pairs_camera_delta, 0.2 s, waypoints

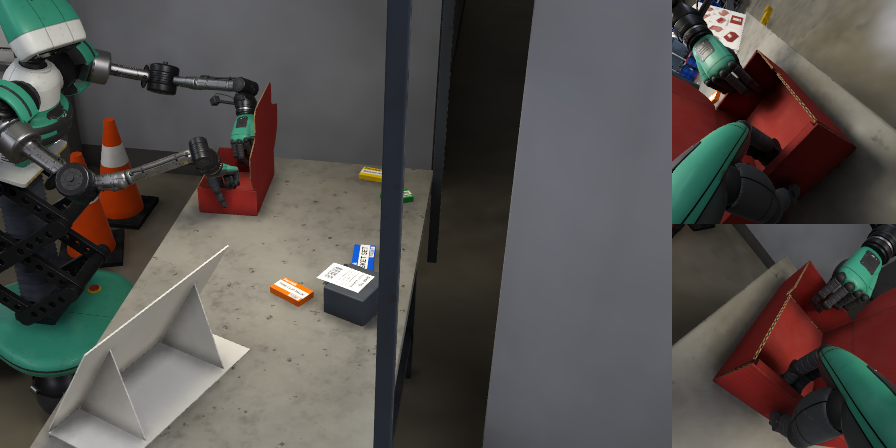R -310 -66 2516, 20 87 45, 16 -48 86, 10, tips 14 33 124, 23 59 124, 6 57 123, -10 43 54, -22 42 50. L -272 -190 2715, 18 87 46, 21 -49 85, 4, tips 16 -34 123, 23 -54 124, 6 -52 123, -11 -44 55, -23 -42 51. Base. Camera 2071, 0 -85 -52

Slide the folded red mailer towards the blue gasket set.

R: position x=-3 y=+20 z=+13 rotation rx=+0.2 ry=-1.1 rz=+1.7 grip=-10 thumb thumb_x=+2 thumb_y=+13 thumb_z=-4 index index_x=+0 index_y=+1 index_z=+0 middle middle_x=+0 middle_y=+0 middle_z=+0 ring ring_x=+0 ring_y=+0 ring_z=+3 little little_x=+1 little_y=+0 little_z=+1 | L: position x=+0 y=+16 z=+8 rotation rx=+0.2 ry=-0.5 rz=+1.1 grip=-4 thumb thumb_x=+0 thumb_y=-16 thumb_z=-5 index index_x=-1 index_y=+5 index_z=-2 middle middle_x=-1 middle_y=+6 middle_z=-3 ring ring_x=+0 ring_y=+0 ring_z=+2 little little_x=+1 little_y=+0 little_z=+1 | base forward=+0 left=+0 turn_left=+0.0
